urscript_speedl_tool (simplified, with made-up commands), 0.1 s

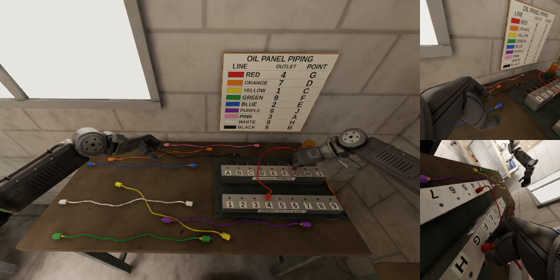R 353 492 383, -3 96 27, -100 -2 -3, 1, tips 5 31 103, 14 51 106, 6 38 53, -8 37 47, -18 35 43. L -175 396 369, 67 73 -13, -18 -2 -98, 17, tips 12 -18 104, 13 -60 106, 5 -37 63, -8 -34 55, -18 -33 50. Base. Head 0 42. Camera 572, 0 67 74, 100 0 0

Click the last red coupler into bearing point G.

right: speedl(in_tool([-0.001, -0.003, 0.002, 0.00, 0.00, 0.00]), a=5)
right: rq_move(255)
right: set_thumb([0.000, 0.000, 0.000])
right: set_index([0.000, 0.000, 0.000])
right: set_middle([0.000, 0.000, 0.000])
right: set_ring([0.000, 0.000, 0.000])
right: set_little([0.000, 0.000, 0.000])
left: speedl(in_tool([0.000, 0.000, 0.000, 0.00, 0.00, 0.00]), a=5)
left: rq_move(200)
left: set_thumb([0.000, 0.000, 0.000])
left: set_index([0.000, 0.000, 0.000])
left: set_middle([0.000, 0.000, 0.000])
left: set_ring([0.000, 0.000, 0.000])
left: set_little([0.000, 0.000, 0.000])
set_base([0.000, 0.000, 0.00])
set_head([0.00, 0.00])
